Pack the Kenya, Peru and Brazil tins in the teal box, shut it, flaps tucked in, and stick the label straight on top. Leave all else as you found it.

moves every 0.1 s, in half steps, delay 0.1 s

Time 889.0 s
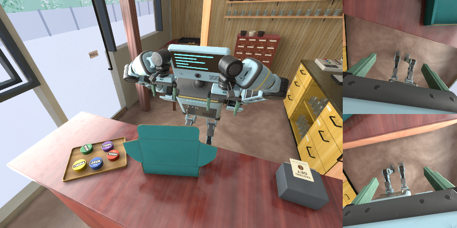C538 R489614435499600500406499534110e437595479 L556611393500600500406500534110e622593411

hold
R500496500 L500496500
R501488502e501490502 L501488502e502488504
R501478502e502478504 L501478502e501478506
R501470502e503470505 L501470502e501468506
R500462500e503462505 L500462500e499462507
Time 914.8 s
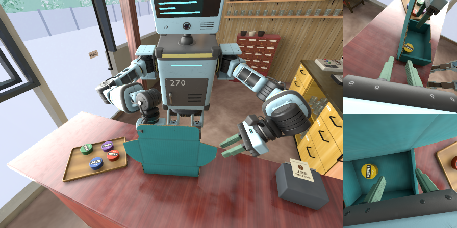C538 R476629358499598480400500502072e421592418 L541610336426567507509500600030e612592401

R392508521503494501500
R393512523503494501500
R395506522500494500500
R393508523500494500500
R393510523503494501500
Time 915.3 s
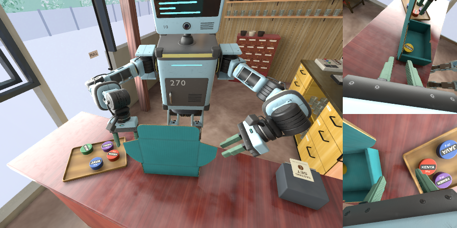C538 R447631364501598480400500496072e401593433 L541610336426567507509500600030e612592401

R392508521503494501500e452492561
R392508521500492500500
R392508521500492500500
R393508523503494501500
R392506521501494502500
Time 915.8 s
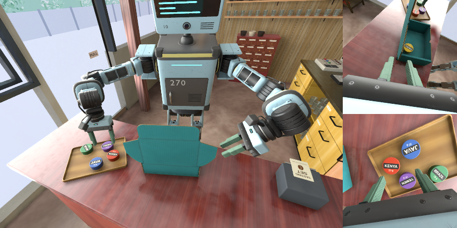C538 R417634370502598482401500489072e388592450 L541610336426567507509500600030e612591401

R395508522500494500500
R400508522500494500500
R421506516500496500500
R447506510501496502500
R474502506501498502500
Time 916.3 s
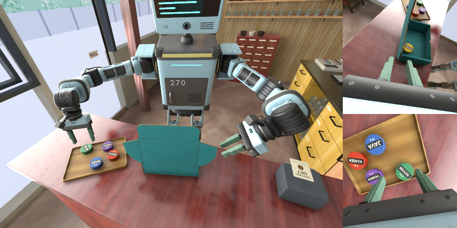C538 R392636375503598482401500484072e383592461 L541610336426567507509500600030e612591401

R492500502
hold
hold
R502516499
R503534501
R503552501e500506504
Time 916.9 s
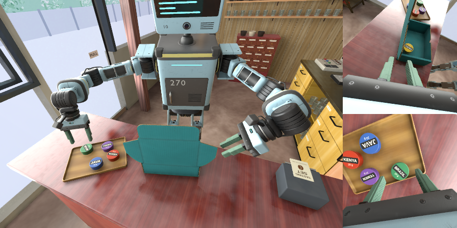C538 R390637376503598483401500483072e382592462 L541610336426567507509500600030e612591401

R501558502
R500550500
R501540502
R500520500
hold
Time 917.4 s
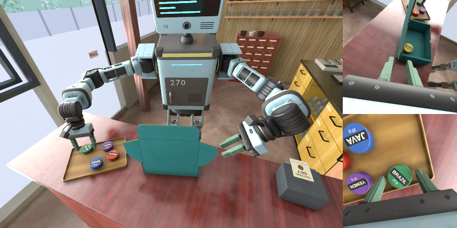C538 R390650376503598483401500483072e383595463 L541610336426567507509500600030e612591401

hold
hold
R500500500500500500460
R500500500500500500460
R500500500500500500460
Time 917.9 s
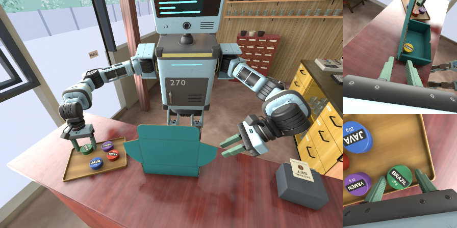C538 R390651376503598483401500483063e383595463 L541610336426567507509500600030e612591401

R500500500500500500460
R500500500500500500490
R500500500500500500490
R500500500500500500490
hold
R500498500
R500482500
R502462499
R508434498
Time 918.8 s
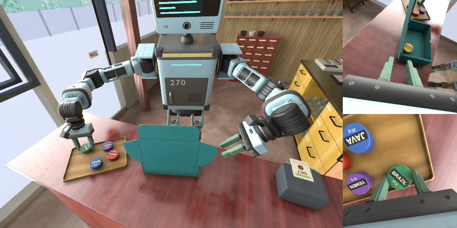C538 R390648376503598482401500483053e382594463 L541610336426567507509500600030e612591401

R521414497500502500500
R550426489502504499500
R582452480502506499500
R600476476500508500500e518496456
R606488475500508500500e523498451
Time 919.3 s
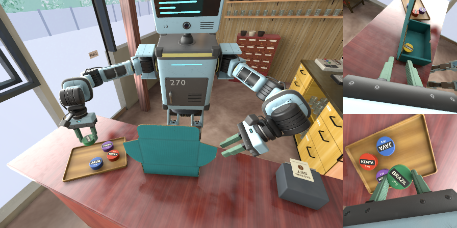C538 R404632373502598483401500487053e384591458 L541610336426567507509500600030e612591401

R606494475500508500500e529502446
R606494475500508500500e535504443
R606494475499508498500e538504441
R608494475499508498500e544504439
R606494475500508500500e550502438
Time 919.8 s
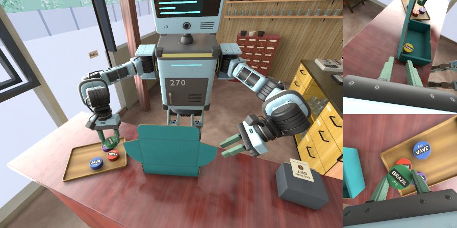C538 R433630366501598482400500495053e392591443 L541610336426567507509500600030e612591401

R607494477500508500500e556498437
R604494476500508500500
R606494475500508500500
R606494475499508498500
R606494475499508498500
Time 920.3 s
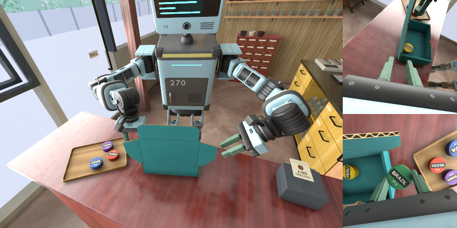C538 R462628360499598483400500503053e408591426 L541610336426567507509500600030e612591401

R604502476500508500500
R598516477500506500500e578498460
R573552485500504500500e557516475
R544582490499504498500e533536491
R516594497
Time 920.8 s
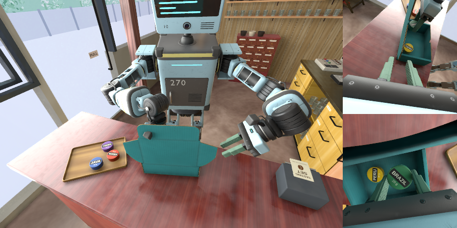C538 R486635355498599483400500509053e428592415 L542610336426567507509500600030e612591401

R504578498
R498556501
R498534501
R500516500
hold
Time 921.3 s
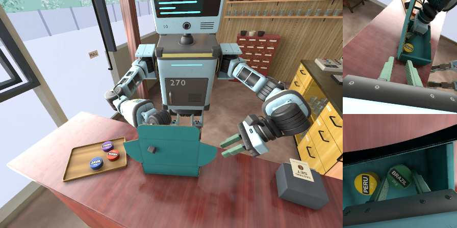C538 R487651354499598482400501509053e430601415 L541610336426567507509500600030e612591401

hold
R500500500501500502519
hold
R500500500
hold
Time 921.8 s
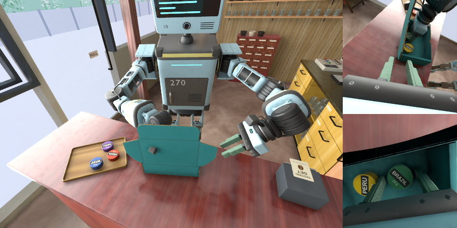C538 R487651354498598483400500509072e431602415 L541610336426567507509500600030e612591401

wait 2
R500498500
R500484500
R500464500
R500434500
R498412501
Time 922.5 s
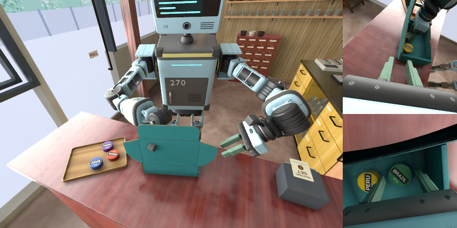C538 R487646354498598483400500509072e430600415 L541610336426567507509500600030e612591401

R486400503e488448497
R469410509500502500500e475450503
R438444514500506500500
R412482520500508500500
R398508523502508499500
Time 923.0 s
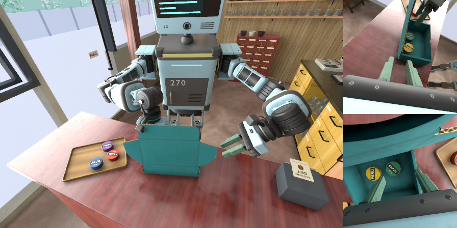C538 R477625356498598482401500512072e425589416 L542610336426567507509500600030e612591401

R398518523500508500500
R399522525500508500500
R400520524500508500500e433506555
R399520525500508500500e438502556
R399520525500508500500e444504558
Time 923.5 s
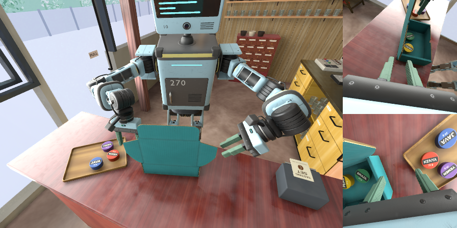C538 R449630363497598482402500520072e405592429 L541610336426567507509500600030e612592401

R400522524500508500500e450504558
R408520522500508500500
R428514517
R456510510501504502500
R479504503
